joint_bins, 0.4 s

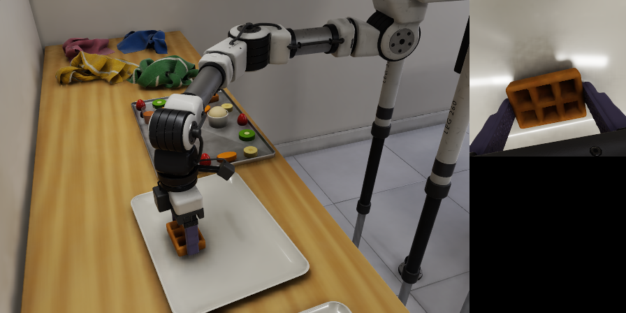R joints 1 91 -94 65 -87 88 -129, 790 334 29, 0 -1 -100, -23 97 -1, 78. Torso joints 634. Base. Camera 799 929 583, -15 -82 -55, -98 19 -2

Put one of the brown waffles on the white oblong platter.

128 127 128 128 128 127 129 215 128 128 128 128
